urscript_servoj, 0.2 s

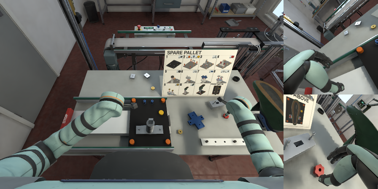R joints 4 33 0 83 23 -85 96, 399 -513 50, 0 0 -100, 40 -92 0, 41, tips 13 13 104, 20 66 105, 5 66 106. L joints 21 23 -44 124 48 -139 121, 371 120 190, 0 0 -100, -94 -34 0, 52, tips 12 -7 104, 17 -72 105, 3 -72 105. Torso joints 377. Base. Head 0 54. Camera 75 0 717, 57 0 -82, 0 -100 0
servoj([0.0765, 0.5736, -0.0077, 1.4475, 0.4028, -1.4918, 1.6671]) # right
rq_move(127) # right
set_thumb([0.013, 0.013, 0.104]) # right
set_index([0.020, 0.066, 0.105]) # right
set_middle([0.005, 0.066, 0.106]) # right
servoj([0.3627, 0.3990, -0.7679, 2.1705, 0.8352, -2.4206, 2.1162]) # left
rq_move(91) # left
set_thumb([0.012, -0.007, 0.104]) # left
set_index([0.017, -0.072, 0.105]) # left
set_middle([0.003, -0.072, 0.105]) # left
set_torso([0.377])
set_base([0.000, 0.000, 0.0000])
set_head([0.0011, 0.9481])

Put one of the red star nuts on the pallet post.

rq_move(126) # right
servoj([0.3602, 0.3921, -0.7637, 2.1668, 0.8360, -2.4271, 2.1202]) # left
rq_move(92) # left
